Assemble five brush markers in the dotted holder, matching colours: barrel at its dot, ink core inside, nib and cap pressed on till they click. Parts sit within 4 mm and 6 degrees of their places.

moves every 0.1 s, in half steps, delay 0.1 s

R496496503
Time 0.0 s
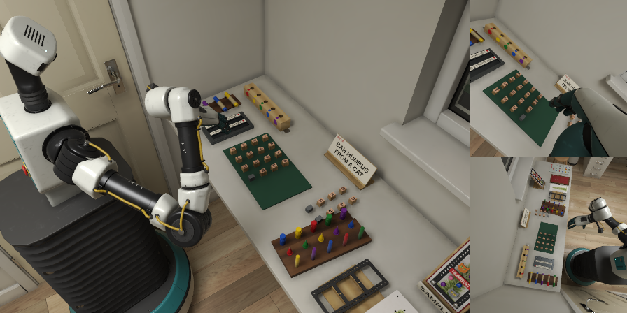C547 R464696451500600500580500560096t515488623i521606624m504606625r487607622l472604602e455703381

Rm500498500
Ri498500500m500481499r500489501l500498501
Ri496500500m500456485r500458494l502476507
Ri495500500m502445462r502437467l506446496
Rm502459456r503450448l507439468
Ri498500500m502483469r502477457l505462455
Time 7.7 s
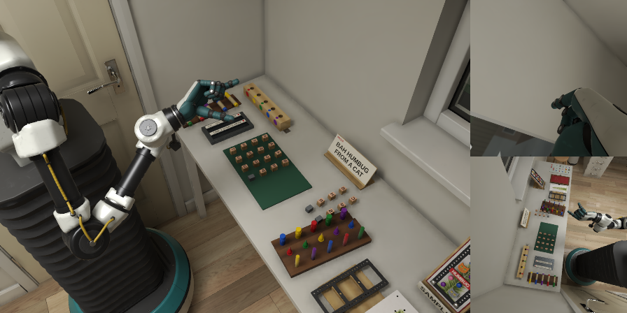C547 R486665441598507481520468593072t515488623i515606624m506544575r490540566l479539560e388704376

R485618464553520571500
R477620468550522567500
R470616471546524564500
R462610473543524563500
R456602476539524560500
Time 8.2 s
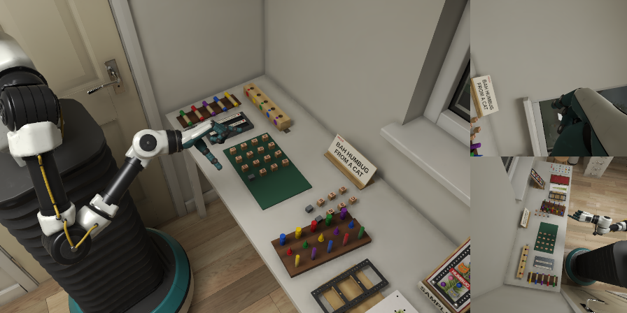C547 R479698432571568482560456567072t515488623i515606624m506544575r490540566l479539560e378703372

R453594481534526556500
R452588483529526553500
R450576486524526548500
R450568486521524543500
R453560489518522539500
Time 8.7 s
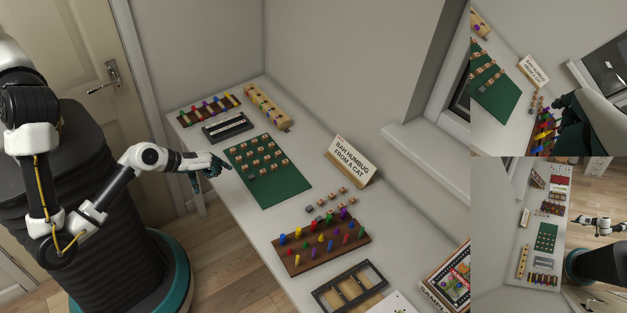C547 R465721427531595492588475541072t515488623i515606624m506544575r490540566l479539560e372700368

R457552488513520534500
R462542491510520531500
R466534493509516525500
R471526496506514521500
R477518496505510515500
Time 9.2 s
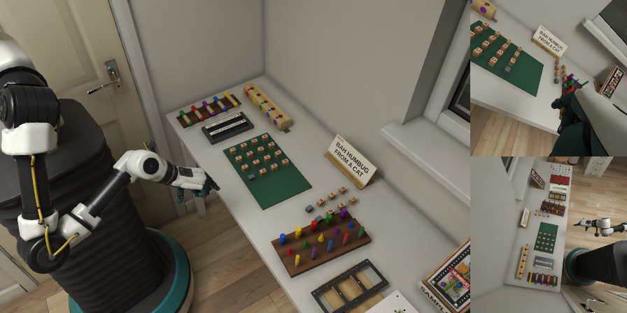C547 R454733424505600498597495524072t515488623i515606624m506544575r490540566l479539560e369698366

R485512499504508509500
R492506500501504506500
hold
hold
hold
hold
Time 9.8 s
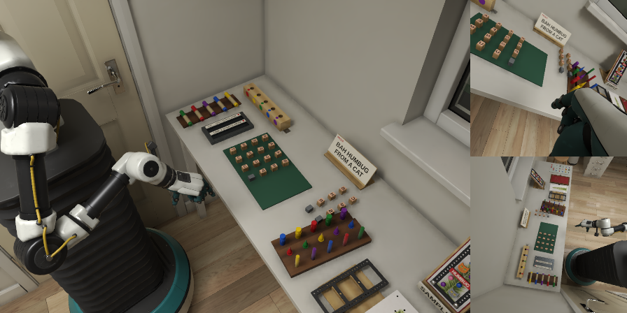C547 R452735424500600500598500521072t515488623i515606624m506544575r490540566l479539560e369698365

hold
R502496508
hold
hold
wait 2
B500499504
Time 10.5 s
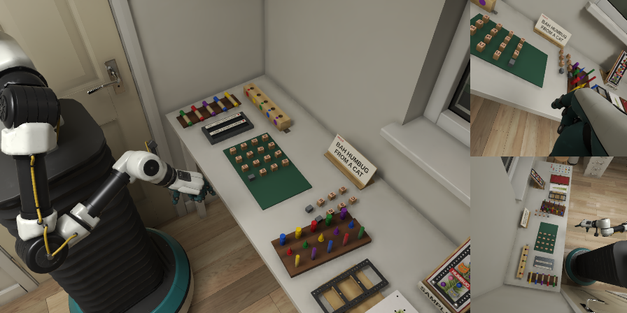C547 R452734424500600500598500521072t515488623i515606624m506544575r490540566l479539560e369698366

B501497511
B502495519
B503493527
B503490535
B504488542
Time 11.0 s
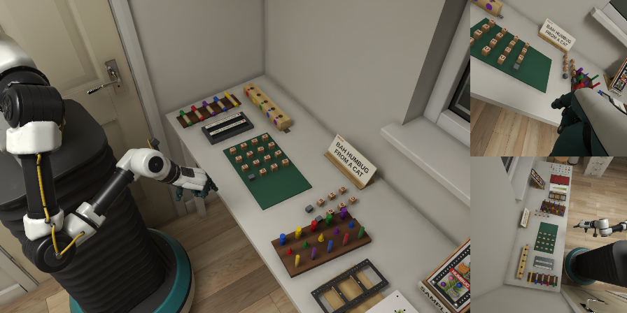C547 R455735430500600500596500527072t515488623i515606624m506544575r490540566l479539560e379698366

B504487548
B505486555
B506484560
B507483566
B507482571
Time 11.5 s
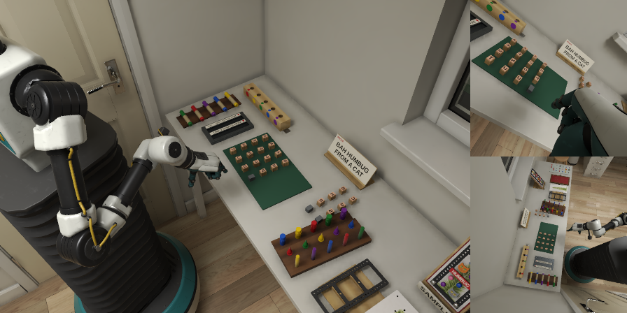C547 R464734448500600500589500546072t515488623i515606624m506544575r490540566l479539560e403699371

B507480574
B508479578
B508479580
B509479582
B509478582
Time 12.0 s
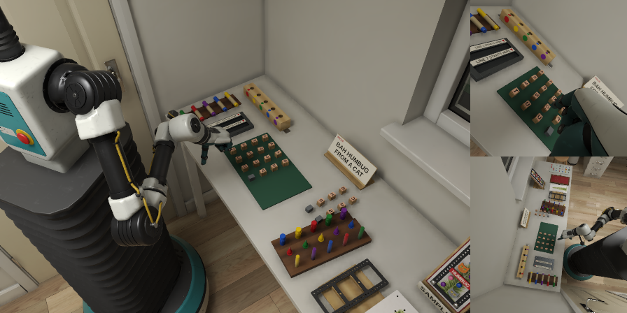C547 R469735476500600500571500570072t515488623i515606624m506544575r490540566l479539560e433699385

B508478581
B508479581
B508480580
B508480577
B508480574
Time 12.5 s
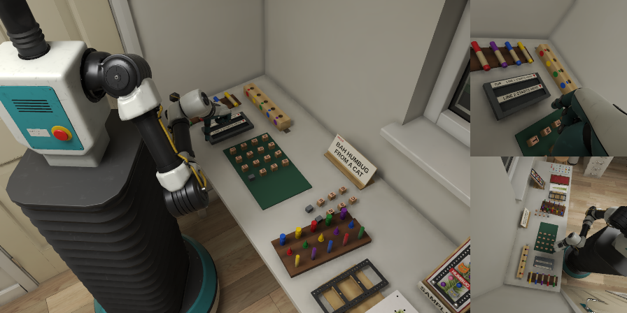C547 R466735506500600500547500589072t515488623i515606624m506544575r490540566l479539560e459699408

R496498503 B507481570
B506482567
B506484561
B506486555
B505487548
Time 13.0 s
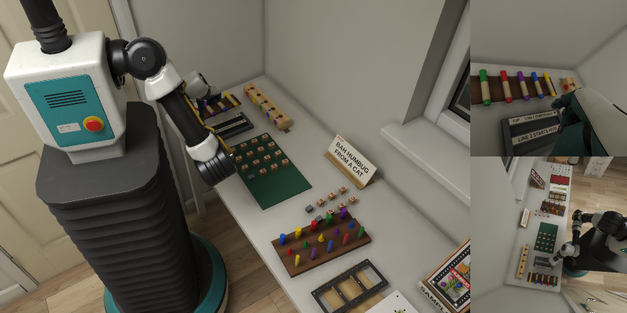C547 R455734530500600500521500598072t515488623i515606624m506544575r490540566l479539560e474699431

B504489542
B503491536
B502493528
B502494520
B501496512
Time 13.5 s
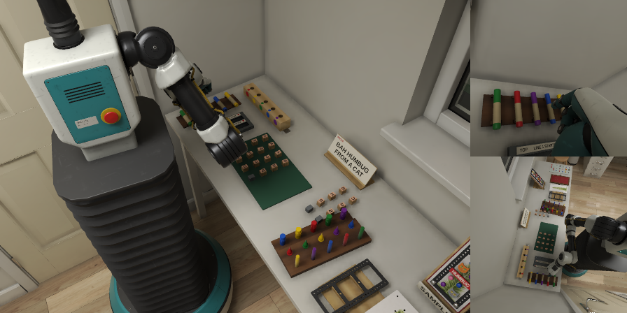C547 R448734540500600500509500600072t515488623i515606624m506544575r490540566l479539560e479699444

hold
hold
hold
hold
hold
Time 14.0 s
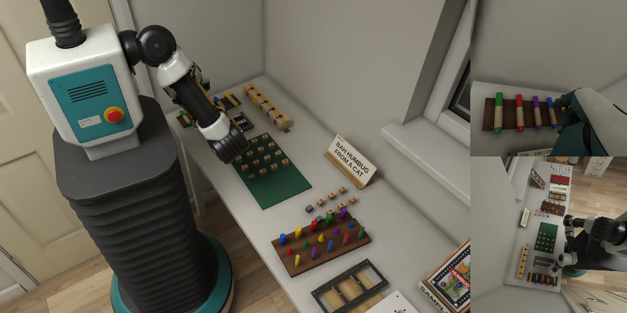C547 R447734541500600500508500600072t515488623i515606624m506544575r490540566l479539560e480699445

R499500504500498500500t500501500i500499500
R499508515500492500500t500512501i500489501
R499518527502480498500t500512501i500488501
R500524533505464497500t500515501i500485501
R502524532505450497500t500513500i500486500
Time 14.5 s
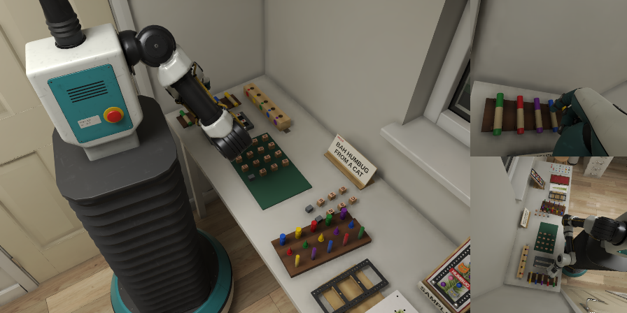C547 R448737544501600501498499600055t515499624i515594625m506544575r490540566l479539560e486695449

R501520526505442497500t500513500i500487500
R501518526507440496500t500513500i500488500
R500518522507442496500t500511500i500495500
R500516522507446496500t500503500i500495500
R500512520505452497500t500502500i500496500
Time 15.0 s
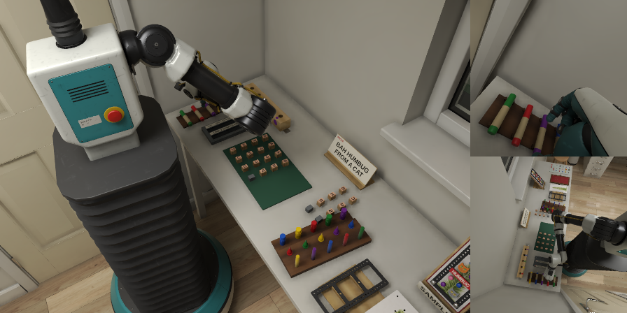C547 R449743551502600507450495586027t515518624i516577625m506544575r490540566l479539560e503682461

R500510518505456497500t500502500
R499510516505462497500t501511498i501490498m500500498r500500499l500500499
R499510515504464497500t500502500i499499500m500500499l500499500
R498510513504466497500t500510498i500490498m500500499r500500498l500500499
R500508512504468497500t499496501i499504501m500500501r500500501l500500501
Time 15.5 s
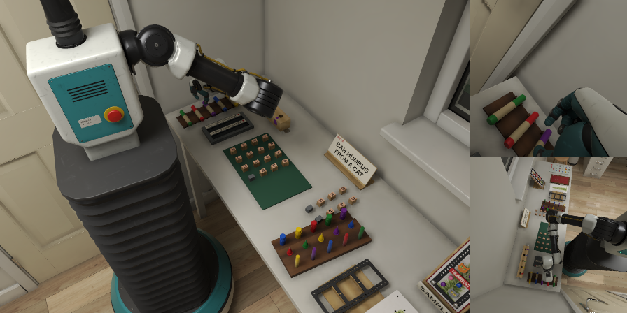C547 R450746555501599512422493563018t516523624i516570625m506544573r490540566l479539559e507677470

R500508512504468497500r500500501
R500508512502468498500
R498508513502468498500
R498508513504468497500
R501508514504468497500
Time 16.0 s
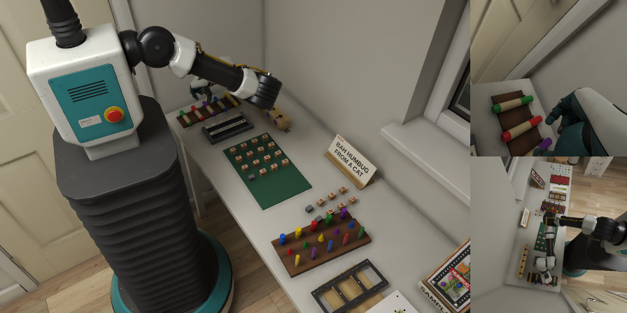C547 R450749559499599515408494538023t515520625i515573625m506544574r490540566l479539560e505678477

R501508514504466497500
R501510514504462497500
R501512514505460497500
R502512518505456497500
R502512518505454497500
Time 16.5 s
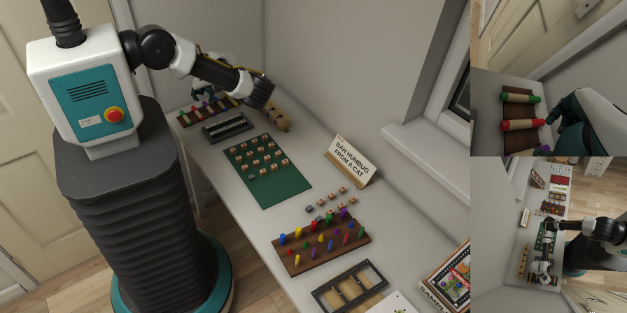C547 R451752563496598518400495507023t515520625i515573625m506544574r490540566l479539560e499684484

R500514520505450497500
R502516520505448495500
R503520524505448495500
R503524526505452495500
R500526522504466497500
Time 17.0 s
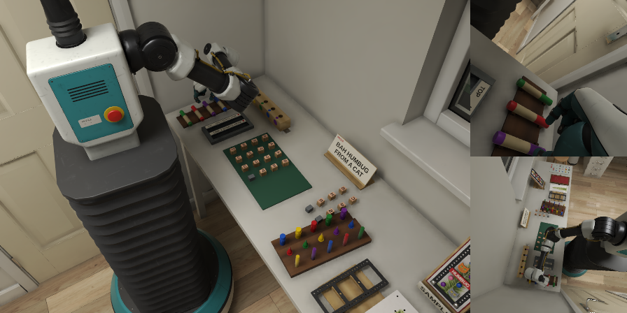C547 R452757568491598520407498463023t515520625i515573625m506544574r490540566l478539560e484693496

R499526516502482498500
R500518508500492498500
hold
hold
R500496498
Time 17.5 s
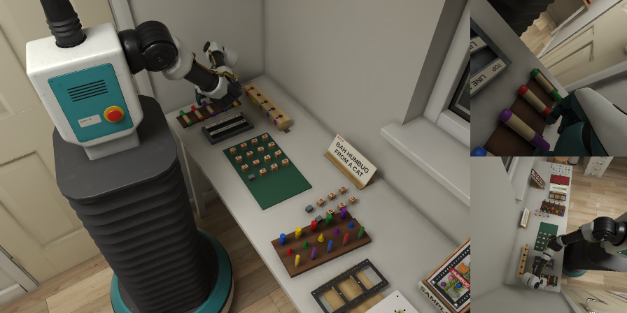C547 R452762572489598519413500451023t515520625i515573625m506544574r490540566l478539560e477695501

hold
hold
hold
R499496496
R501496496
hold
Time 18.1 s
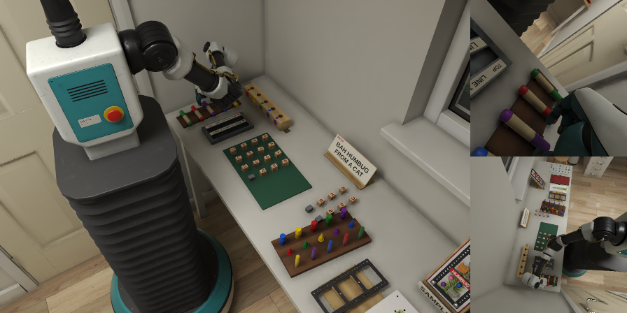C547 R452762571489598519413500451023t515520625i515573625m506544574r490540566l478539560e478695500

hold
hold
R498508498502500500500t500507500i500495500
R498520498
R498526498i500495500
R498522498t500505500i500495500
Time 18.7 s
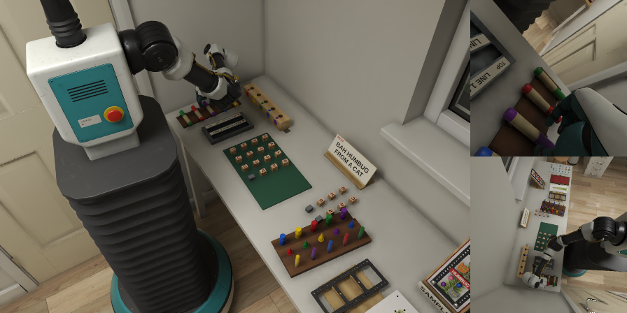C547 R452766571489597520413500451014t515527625i515568625m506544574r490540566l478539560e476695501

R498512498t500505500i500495500
Rt500505500i500495500
R500498498t500505500i500495500
Rt500505500i500495500
Rt500500499i500494500
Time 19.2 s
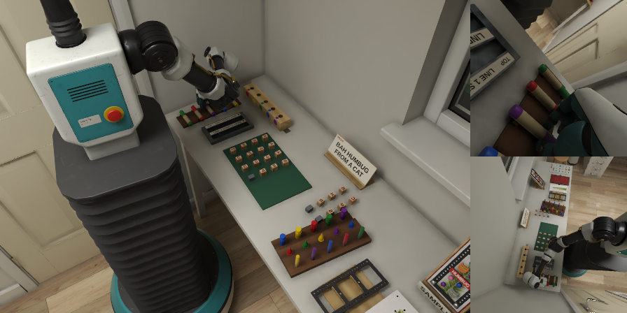C547 R452768571489597520413500451005t515533625i515562626m506544574r490540566l478539560e475696501

Rt501504499i501496499r500500499l500500499
Rt501509497i501492497m500500498r500500498l500500498
Rt502515496i502489496m500500497r500500497l501500497
Ri502488496m500500497r500500497
Rm500500497r500500497l501501497
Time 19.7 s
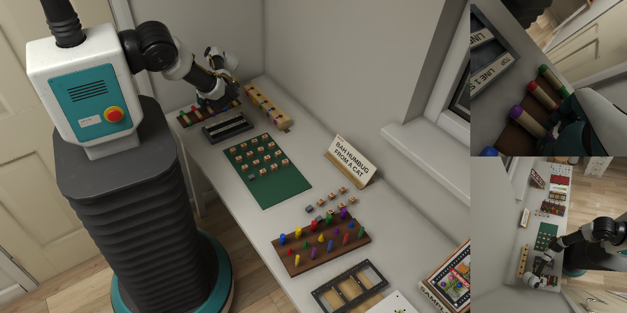C547 R452768571489597520413500451003t515534624i516560625m506544572r490540564l479539557e475696501

Rm500500497r500500497
Rl501499499
Rl501498499
hold
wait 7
R498482498
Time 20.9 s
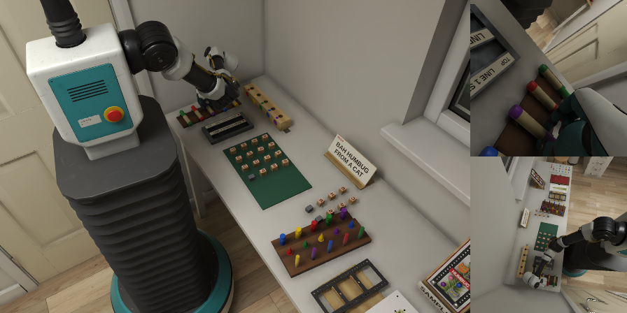C547 R452768571489597520413500451003t515534624i516560625m506544569r490540561l479538555e475696501

R500468500500502500500
R517460505502504500500
R538462509504510497500
R560464514507524493500
R571466520512540489500
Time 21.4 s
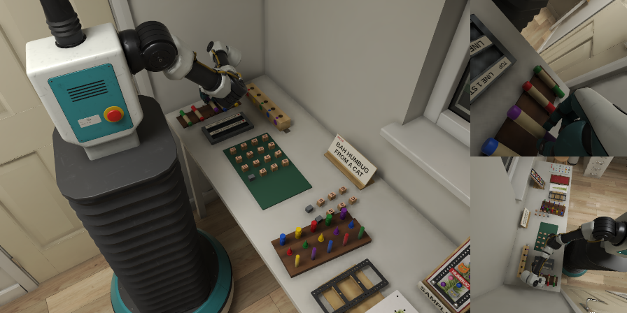C547 R459760573494597523409504459003t515534624i516560625m506544569r490540561l479538555e484691499

R571472518513548485500
R560478514515552485500
R549480511515550485500
R542482508515548485500
R538484507514544487500
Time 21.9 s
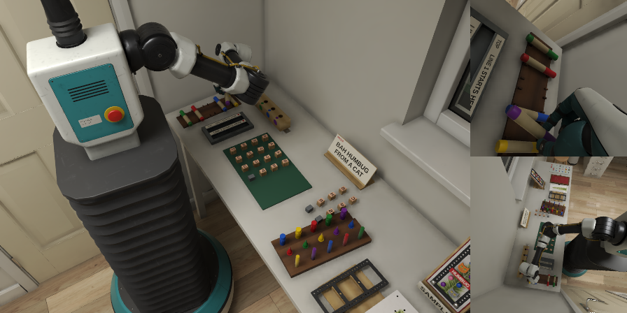C547 R476755577519593532402519503003t515534624i516560625m506544569r490540561l479538555e500681489

R536486505512540489500
R535486503512536489500
R533486502512536487500
R531486502510534488500
R531486500510534490500
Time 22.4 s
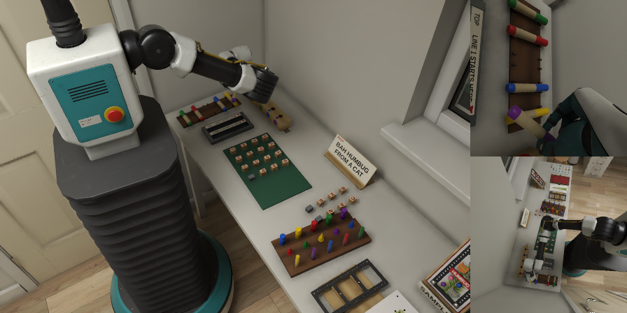C547 R487751578540586531412527539003t515534624i516560625m506544569r490540561l479538555e505677482

R530486498510534490500
R530486496510534490500
R530486496510536490500
R532484496512536489500
R535484491512538487500
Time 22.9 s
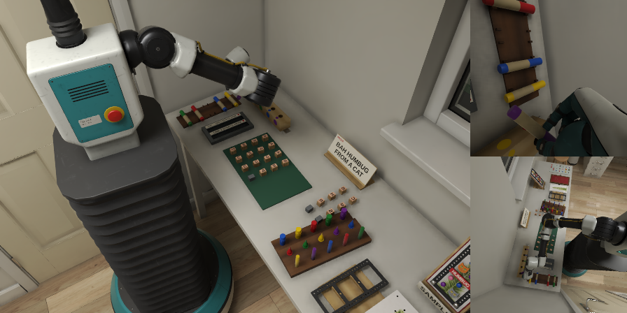C547 R496748577556579524431529566003t515534624i516560625m506544569r490540561l479538555e506677478

R536484489512540487500
R540482484513546485500
R541480480513550483500
R542478473515554483500
R540478467517556482500
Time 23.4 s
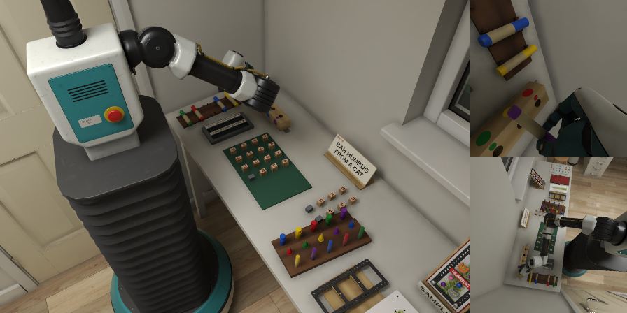C547 R508743571572569505469526592003t515534624i516560625m506544569r490540561l479538555e504680474

R537480462517556482500
R533480459517556482500
R530482455515556483500
R529482453515556483500
R531480449515556483500
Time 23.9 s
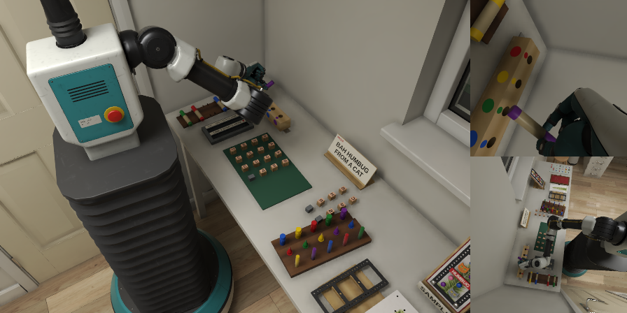C547 R516739560577560480515514598003t515534624i516560625m506544569r490540561l479538555e497688472

R533478442515556483500
R536476436513548483500
R539474431509538486500
R533476440505522493500
R522482459502510498500
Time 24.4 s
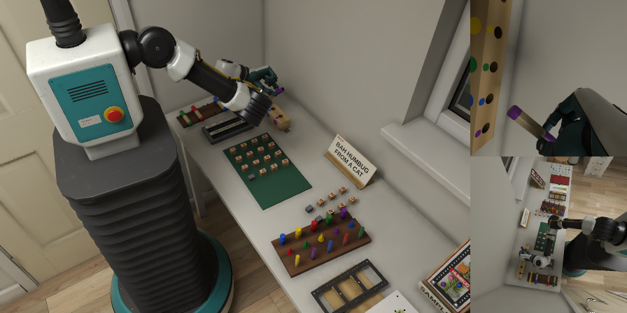C547 R525733543572555458551500586003t515534624i516560625m506544569r490540561l479538555e501684469

R510490478
hold
hold
hold
hold
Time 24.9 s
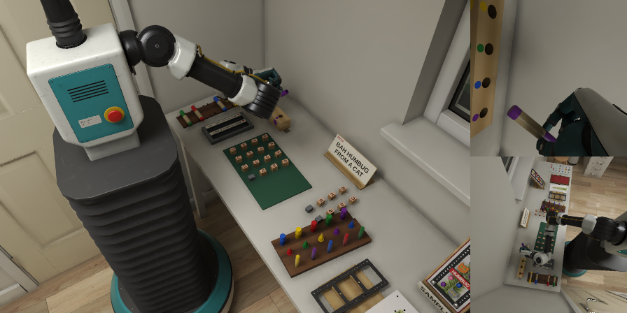C547 R527733540571555457552500586003t515534624i516560625m506544569r490540561l479538555e505680468

hold
R498496502
hold
hold
R498498500
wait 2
R509504506500494498500
R523514512500486498500
R534520516500470500500
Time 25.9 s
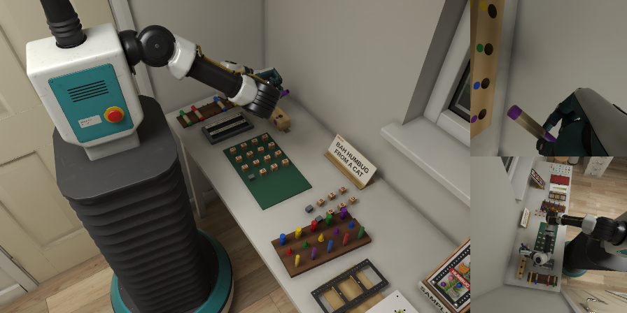C547 R529734542574554460548500588003t515534624i516560625m506544569r490540561l479538555e505679468

R535520513500458500500
R533520514500450500500
R531520512502450500500
R531522512500450502500
R531524512500450502500
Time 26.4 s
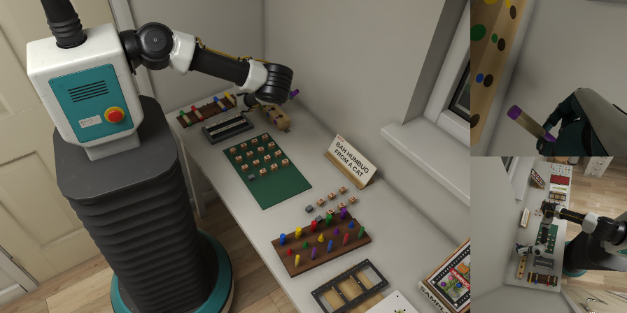C547 R540741547584554496505500600003t515534624i516560625m506544569r490540561l479538555e515661468

R527524511500454500500
R522524506500458500500
R517522505500464500500
R513520504500470502500
R509520502500476502500
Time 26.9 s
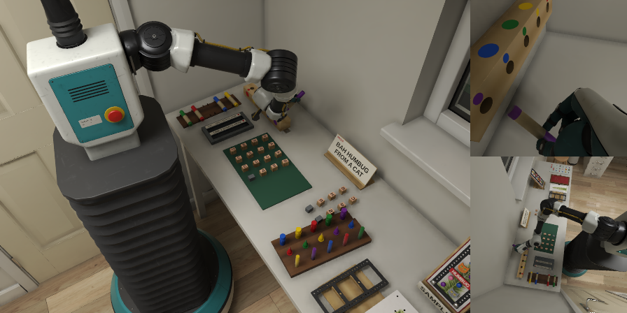C547 R545747549581554522475500597003t515534624i516560625m506544569r490540561l479538555e517656468

R506522501500480500500
R502526502500486500500
R498526498498492500500
R487510496
R476492493
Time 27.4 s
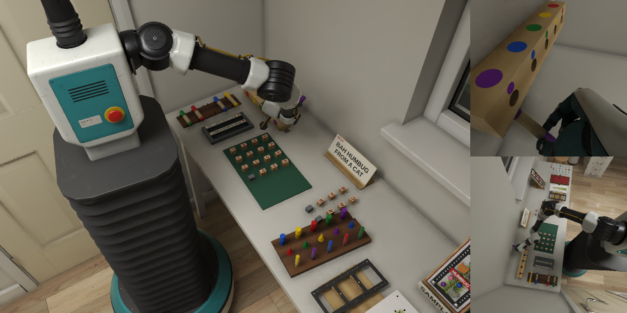C547 R545753549578555530464500593003t515534624i516560625m506544569r490540561l479538555e515662465

R470476492
R467472490
R465472491502502500500
R463474489502506500500
R463478489502510500500
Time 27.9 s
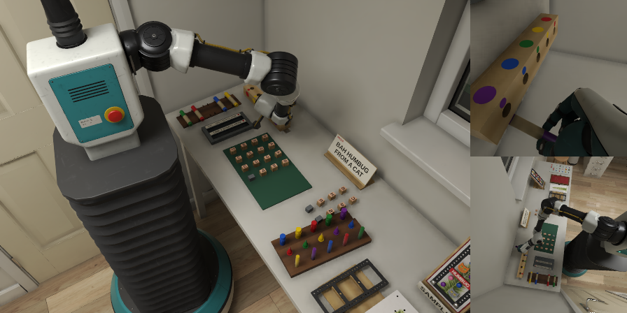C547 R538748546579555529466499594003t515534624i516560625m506544569r490540561l479538555e518655466

R461482489504514501500
R461484487504516501500
R461484487504518501500
R463486487504516499500
R467486488504514499500
